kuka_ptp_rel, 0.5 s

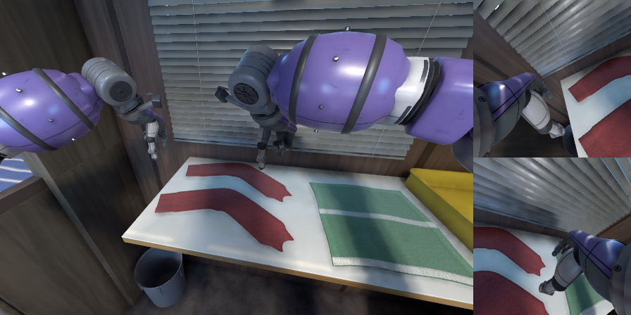R joints 141 9 -93 80 71 -100 99, 598 8 1008, 0 0 -100, 85 -53 0, 44, tips 15 6 125, 15 86 125, 6 44 74, -10 40 66. L joints 122 60 -70 92 65 -82 43, 613 338 993, -1 0 -100, -97 -23 1, 44, tips 15 -6 125, 15 -86 125, 6 -44 74, -10 -40 66. Torso joints 325. Base. Head 12 30. Camera 202 18 1231, 85 17 -50, 20 -98 0

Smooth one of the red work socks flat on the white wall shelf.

R: PTP_REL {A1 -6.38, A2 -3.58, A3 -3.68, A4 -9.97, A5 -4.28, A6 4.05, A7 2.01}
R: GRIP(18.0)
R: SET_thumb({thumb_x -0.1, thumb_y 15.8, thumb_z -0.1})
R: SET_index({index_x 0.0, index_y -11.9, index_z 0.0})
L: PTP_REL {A1 -2.22, A2 -11.67, A3 -4.20, A4 -15.51, A5 -5.11, A6 6.86, A7 1.42}
L: GRIP(18.0)
L: SET_thumb({thumb_x -0.1, thumb_y -15.8, thumb_z -0.1})
L: SET_index({index_x 0.0, index_y 11.9, index_z 0.0})
